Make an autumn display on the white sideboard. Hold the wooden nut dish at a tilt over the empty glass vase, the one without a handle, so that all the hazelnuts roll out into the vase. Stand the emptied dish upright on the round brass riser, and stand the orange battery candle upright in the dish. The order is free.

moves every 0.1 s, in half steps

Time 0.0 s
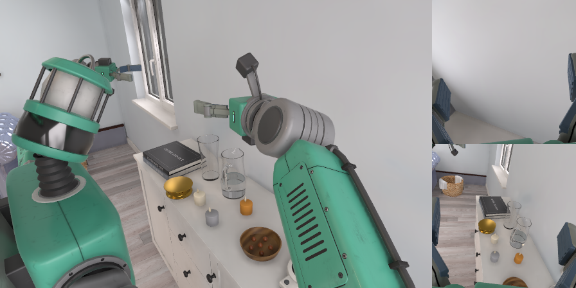C525 R507537379469507595595504531116e521571252 L430538496600507500500491600116e314592497

R498498497 L498496497
L500498497
L509502498502500503500
L520510500506500508500
L535518503511498511500
R500498497 L551528503515498516500
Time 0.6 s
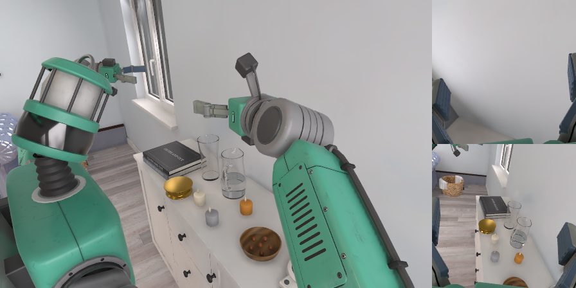C525 R506537379469507595595504531116e521571252 L434541497599512501500487599116e316588498

L562538502519500521500
L574548500521500524500e548454519
L586560499527502527500e563450522
L594572497529504531500e573448522
L601584492532506531500e584448520
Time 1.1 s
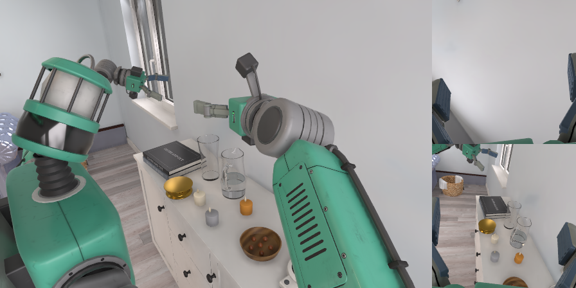C525 R507537379469507595595504531116e521571252 L456556497594534505507467594116e330575503

L605598484534510534500e598456522
L604610477536514536500e610464521
L605622466537518534500e620474518
L604630457539522533500e629486513
L596636445537526532500e636500508
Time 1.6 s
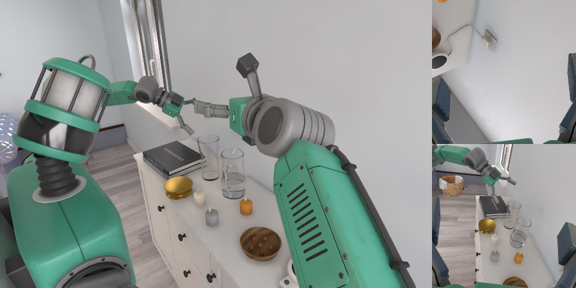C525 R507537379469507595595504531116e521571252 L484587491580560508535444575116e360567508

L589640433535530528500e638514501
L579642423533532525500e636524492
L569642413531534524500e631536486
L558636406529534521500e626548480
L548628402525534516500e619558473
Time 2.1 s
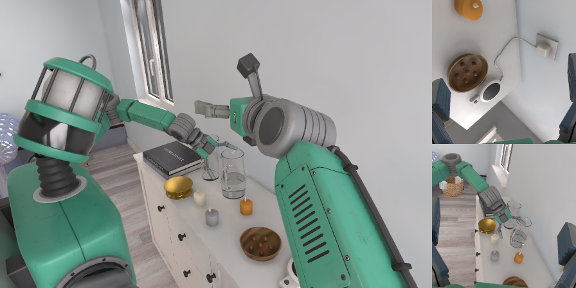C525 R507537379469507595595504531116e521571252 L504622472566575507565438545116e396574505

L535618399521534514500e607560467
L525606399519532511500e591556464
L518592402516530508500e578554464
L511576410512528506500e565554467
L506560424508524504500e552548469
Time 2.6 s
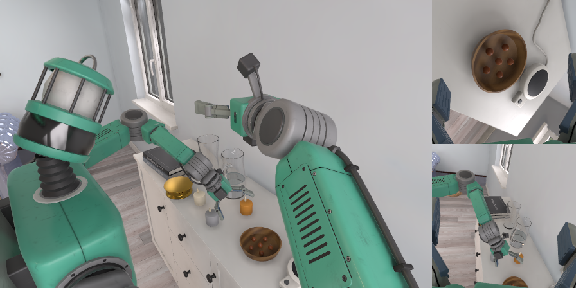C525 R507537379469507595595504531116e521571252 L513652445559581503580441512116e419589496

L502548438507518502500e540540474
L499534453504512502500
L499518470503508500500
L497506487
R496496501
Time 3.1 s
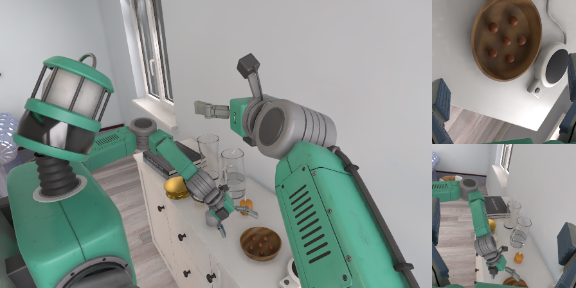C525 R507537379469507595595504531116e521571252 L515662432557582499582443498116e426595491

hold
hold
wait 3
L496494501
hold
L494496499
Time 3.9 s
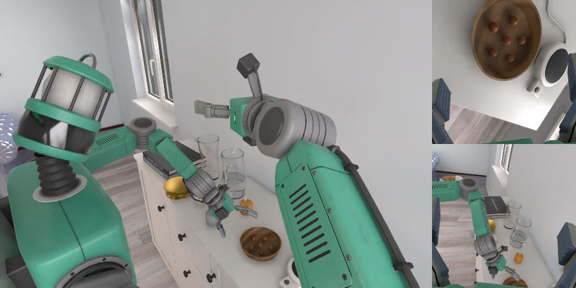C525 R507537379469507595595504531116e521571252 L514662432557582499582443499116e426595491

hold
hold
L493498501500502500460
L487502503500502500460
L481510502500500500460
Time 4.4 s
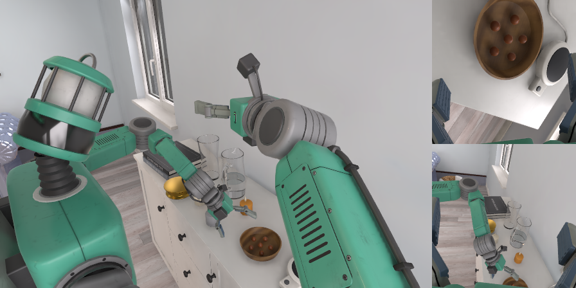C525 R507537379469507595595504531116e521571252 L513662432557582499582443498116e425595492

L478522502
L486530501
L494534502500500500460
L501536502500500500460e505530496
L504538499499500498460e505532496
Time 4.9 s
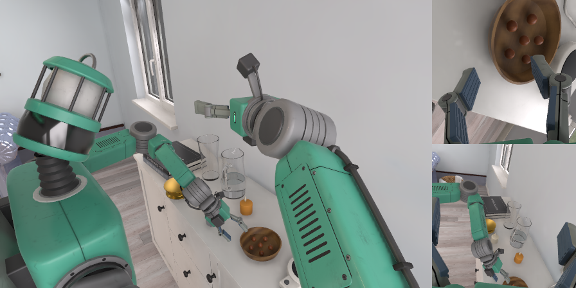C525 R507537379469507595595504531116e521571252 L511671433557582499582443498051e425600492

L507536499499500498469e510534490
L507532499
L507528499
L504530499
L506518501
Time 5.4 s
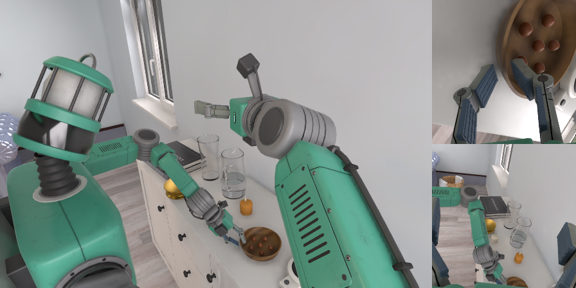C525 R507537379469507595595504531116e521571252 L514680432557582498582443499020e427607491

L500510500
L498502501
hold
hold
L497496500500500500480
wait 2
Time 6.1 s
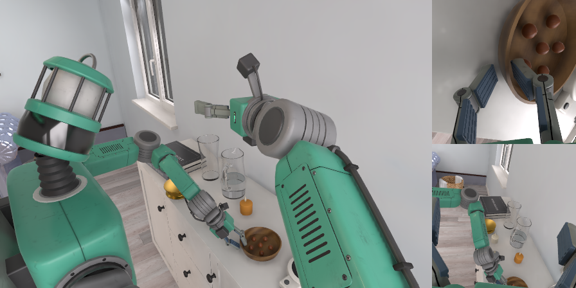C525 R507537379469507595595504531116e521571252 L514682432557582499582443498020e427608490

hold
hold
hold
hold
L497492500
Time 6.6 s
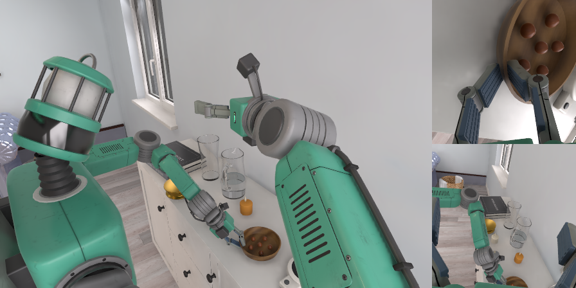C525 R507537379469507595595504531116e521571252 L514682432557582499582443498007e427608490

L497484500
L498468501
L498458501
L496460501
L497468500
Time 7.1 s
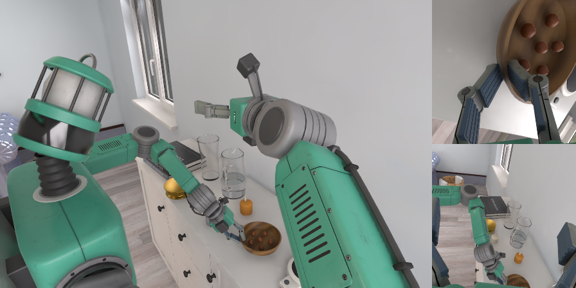C525 R507537379469507595595504531116e521571252 L514675432557582499582443498007e427603491

L497482500
hold
L497496500
hold
hold
L498486501500498497500
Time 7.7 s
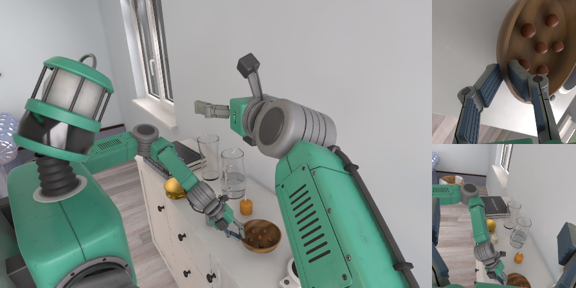C525 R507537379469507595595504531116e521571252 L514673432557582499582443498007e427601491

L498476501500494497500e502498499
L498456504500488500500e505486496
L500438510500482500500
L502416519499474498500
L501406530500470500500
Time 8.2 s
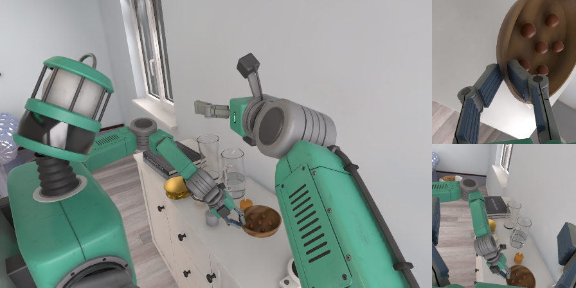C525 R507537379469507595595504531116e521571252 L515658435557582508581443513007e427595491

L499398541502468499500
L497400548499466498500e488450501
L493404556494464499500e482460506
L494408563490466500500e476466511
L492412567486466498500
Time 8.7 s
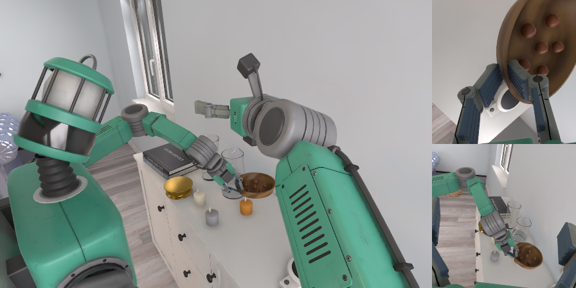C525 R507537379469507595595504531116e521571252 L514633450551583521573445540007e422581493

L489418570483466498500
L487424574482468499500
L486432577480470498500
L484438581481468495500
L483444582482468494500
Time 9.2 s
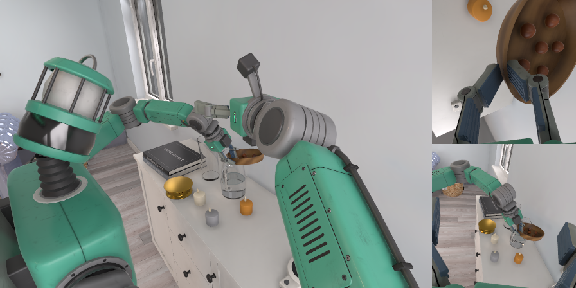C525 R507537379469507595595504531116e521571252 L512617468547586520558453567007e411575498

L481450583481470492500
L481456583480470490500
L481460586479470489500e465510520
L479466587480470488500e469514519
L478472588482470486500
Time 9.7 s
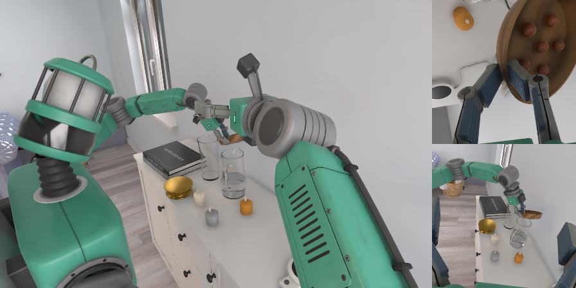C525 R507537379469507595595504531116e521571252 L507605494549586516529466589007e400576504

L477478587482472486500
L477484587482472486500
L477490587482472484500
L475494585484472482500
L475500585485472481500
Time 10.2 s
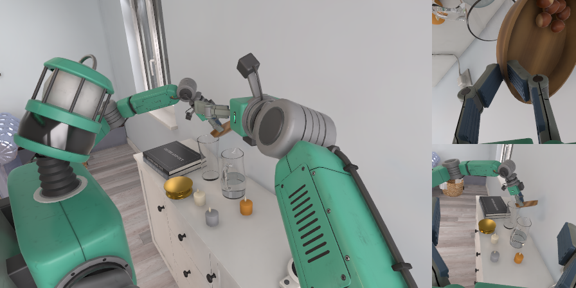C525 R507537379469507595595504531116e521571252 L501603517557581516501481598007e389580509

L476506580485472481500
L477512574488474481500
L481512560490480485500
L486512544493484488500e488526507
L493508523497490492500
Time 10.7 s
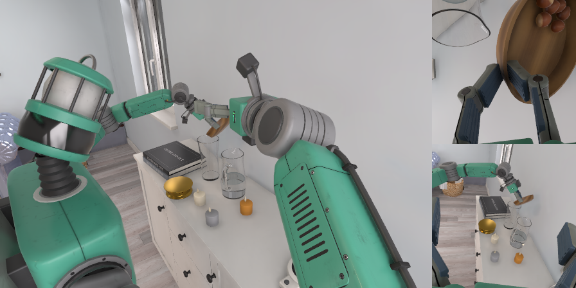C525 R507537379469507595595504531116e521572252 L497607534564574519479493598007e381586512

L496506511499494496500
L497498502
hold
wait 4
L498496497
hold
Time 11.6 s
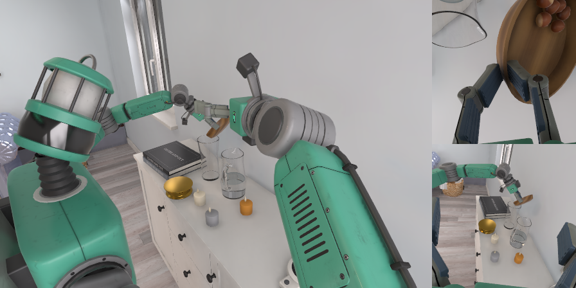C525 R507537379469507595595504531116e521572252 L497608535565574520478493597007e380588512

L498496497
hold
hold
L496494501499500496500
L490494503495500491500
L484494505491500482500
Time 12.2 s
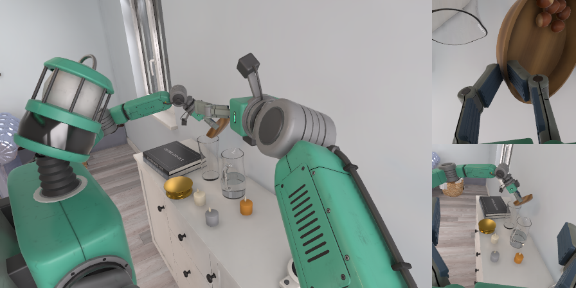C525 R507537379469507595595504531116e521572252 L496607535567572519478495597007e378588512

L479494509486500475500
L474494513482502471500
L474494513484502470500
L473494511485500471500
L475492510485500474500
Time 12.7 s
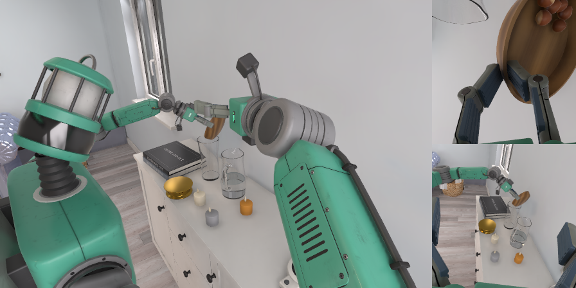C525 R507537379469507595595504531116e521572252 L490607538584553508480517596007e365596514

L476492511486500475500
L480492510488500479500
L482494509490500480500
L482494509488500481500
L481494508491500482500
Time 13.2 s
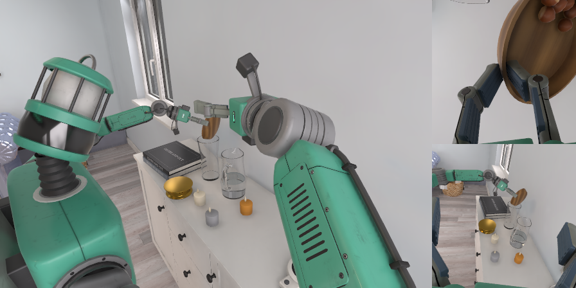C525 R507537379469507595595504531116e521572252 L485606541593537503484532594007e356601513

L481494508491500482500
L483494508491500482500
L483494508489500483500
L482494509490500480500
L482494506490500480500
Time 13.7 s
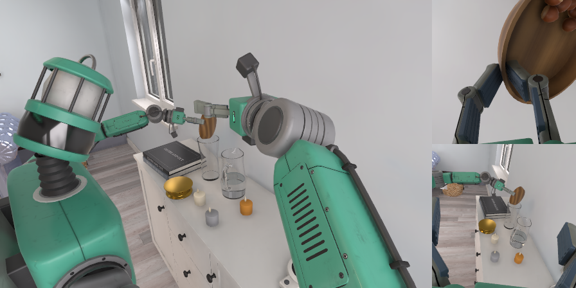C525 R507537379469507595595504531116e521572252 L480605544598521500491543590007e350607512

L484496505490500485500
L487494505492500486500
L490494503494500489500
L493496501498500494500
hold
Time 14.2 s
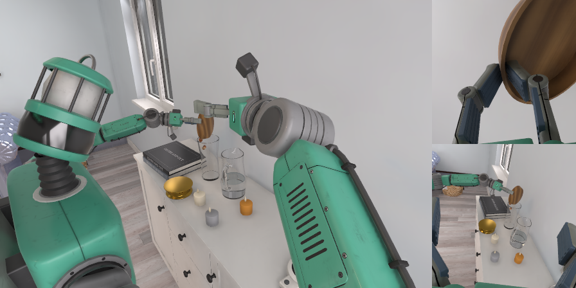C525 R507537379469507595595504531116e521571252 L478605546599512499495549587007e347611511

hold
hold
hold
hold
hold
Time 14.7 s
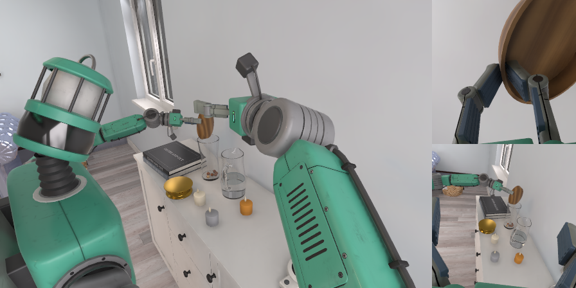C525 R507537379469507595595504531116e521571252 L478605546599513499495549587007e347611511

L501494494
hold
hold
L499496498
hold
hold
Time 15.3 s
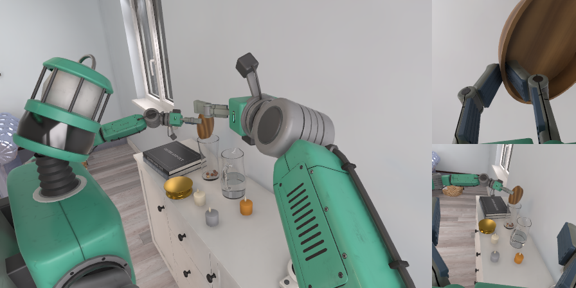C525 R507537379469507595595504531116e521571252 L478605545599513499495549587007e348611511

L495490497503502500500
L489482496508504504500
L473480491513506510500
L458482485518510516500
L441490480523514520500
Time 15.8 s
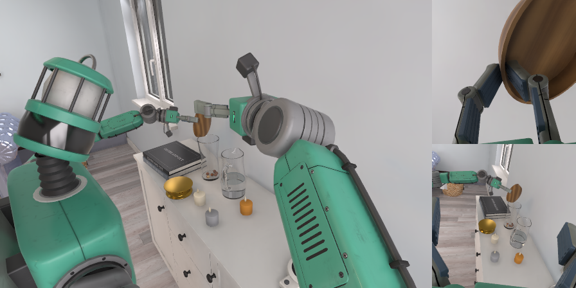C525 R507537379469507595595504531116e521571252 L474603544598518497495543590007e344608511

L432500475527516522500
L431512473528516523500
L434520471528516523500
L440528468528516523500
L443532469527516525500
